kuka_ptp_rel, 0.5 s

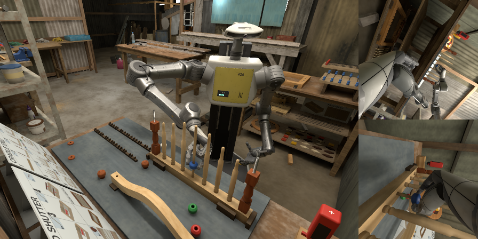R joints 84 63 -104 118 -1 -43 40, 701 -145 876, 79 -27 -55, 32 95 0, 16, tips 15 27 134, 17 71 135, 7 47 72, -11 45 64. L joints -39 10 -5 101 143 -62 18, 259 138 634, 32 -56 77, -84 22 50, 104, tips 9 10 133, 25 -112 135, 6 -113 135, -11 -113 131. Torso joints 572. Base. Camera 1275 -101 1395, -86 -16 -49, -20 98 2

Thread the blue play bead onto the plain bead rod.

R: PTP_REL {A1 -5.21, A2 -2.35, A3 0.54, A4 -3.29, A5 -4.97, A6 0.31, A7 2.12}
R: GRIP(1.5)
R: SET_thumb({thumb_x 0.0, thumb_y -1.9, thumb_z 0.4})
R: SET_index({index_x -0.5, index_y 1.7, index_z 0.6})
L: PTP_REL {A1 0.02, A2 -0.01, A3 0.01, A4 -0.06, A5 0.00, A6 -0.04, A7 -0.03}
